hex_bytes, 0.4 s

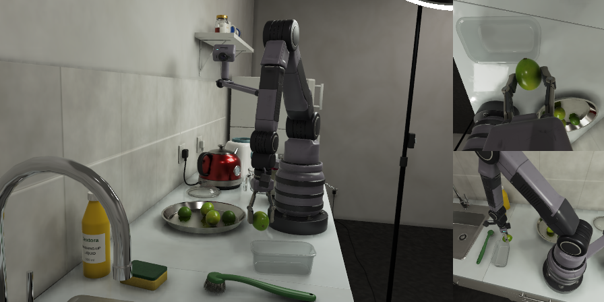R 101 333 986, 0 100 0, -97 0 -23, 43. Camera 457, 1 16 99, 100 -3 0

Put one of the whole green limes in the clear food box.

A2D74987E7F2806AB4A39
